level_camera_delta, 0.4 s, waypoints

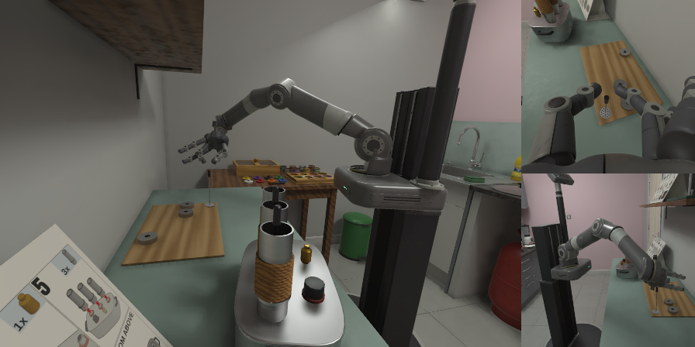R -215 201 1036, -10 54 -83, -99 0 12, 22, tips 0 -24 176, 30 124 157, 0 22 178, -30 122 159. Base. Camera 419, 1 24 97, 100 -4 0

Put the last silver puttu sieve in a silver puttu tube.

R500559498500501500504t500498500i500500500m500502500r500503497
